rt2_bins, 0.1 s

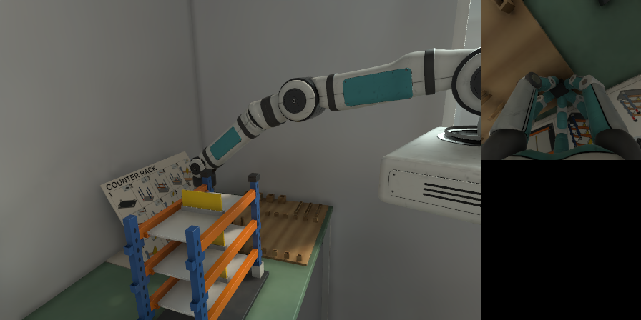R 751 124 843, 0 0 -100, 93 36 0, 15, tips 0 -20 147, 17 -2 146, 6 12 144, -5 12 144, -18 -3 146. Base. Camera -13 699 1368, 69 -67 -26, -71 -71 -5

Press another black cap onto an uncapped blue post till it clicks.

0 128 128 135 128 128 128 254 128 128 127 127 127 128 129 128 129 127 128 129 128 128 128 128 128 128
